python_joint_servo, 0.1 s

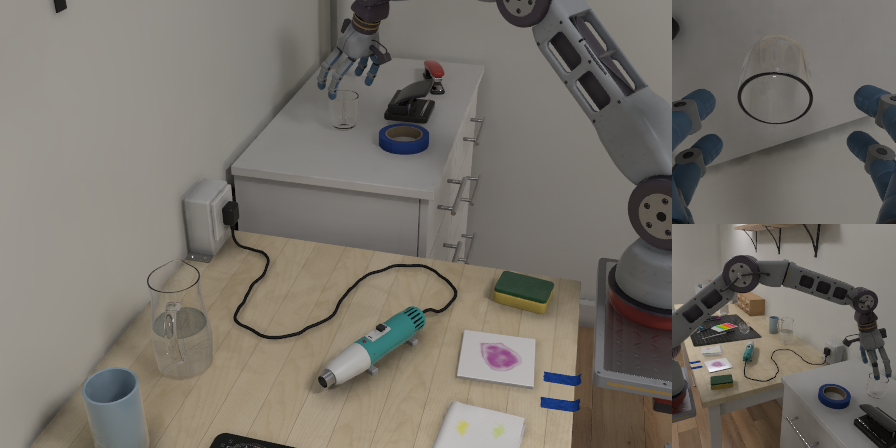R joints 30 42 62 0 53 -90, 993 -393 119, 33 -19 -92, 49 87 -1, 95, tips 18 -55 147, 18 56 146, -18 56 146, -18 -56 146. Torso joints 301. Base. Camera 508 1254 771, 26 -82 -51, -96 -29 -1
arm.servo_j([0.523, 0.741, 1.085, -0.003, 0.926, -1.576])
arm.gripper.move(0.095)
arm.move_thumb(0.018, -0.055, 0.147)
arm.move_index(0.018, 0.056, 0.146)
arm.move_middle(-0.018, 0.056, 0.146)
arm.move_ring(-0.018, -0.056, 0.146)
torso.move(0.301)
base.move(0.000, 0.000, 0.000)

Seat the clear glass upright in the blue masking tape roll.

arm.servo_j([0.533, 0.770, 1.099, 0.004, 0.886, -1.585])
arm.gripper.move(0.086)
arm.move_thumb(0.018, -0.051, 0.147)
arm.move_index(0.018, 0.051, 0.146)
arm.move_middle(-0.018, 0.051, 0.146)
arm.move_ring(-0.018, -0.050, 0.146)
